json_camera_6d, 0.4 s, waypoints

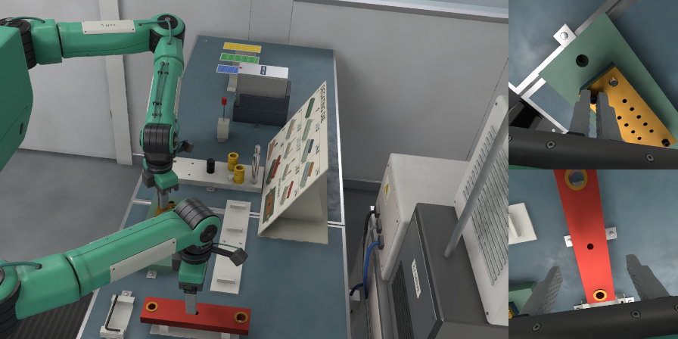R -126 260 1144, -8 78 62, -9 62 -78, 78. L -248 87 1451, -6 78 63, 56 55 -63, 8. Base. Camera 1070, 7 -77 -63
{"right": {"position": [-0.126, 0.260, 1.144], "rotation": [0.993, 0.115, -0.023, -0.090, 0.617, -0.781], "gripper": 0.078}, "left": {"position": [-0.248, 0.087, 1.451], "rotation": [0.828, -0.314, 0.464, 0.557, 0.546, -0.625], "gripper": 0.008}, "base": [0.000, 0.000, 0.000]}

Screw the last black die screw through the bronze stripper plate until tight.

{"right": {"position": [-0.125, 0.260, 1.145], "rotation": [0.993, 0.116, -0.023, -0.090, 0.617, -0.782], "gripper": 0.078}, "left": {"position": [-0.248, 0.090, 1.453], "rotation": [0.968, 0.210, -0.140, -0.241, 0.597, -0.766], "gripper": 0.000}, "base": [0.000, 0.000, 0.000]}
